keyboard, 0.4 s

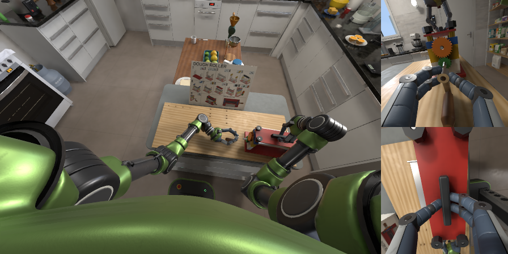R 483 617 273, 0 100 0, -19 0 -98, 9, tips 0 -11 144, 12 16 146, -12 16 146. L 273 721 309, 99 4 -15, -16 27 -95, 9, tips 0 14 144, 12 -13 146, -12 -12 146. Base. Head 8 62. Camera 1696, 0 88 47, 100 0 0

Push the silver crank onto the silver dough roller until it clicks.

R> x9 L> d22 s5 i1 q1 j1 x9
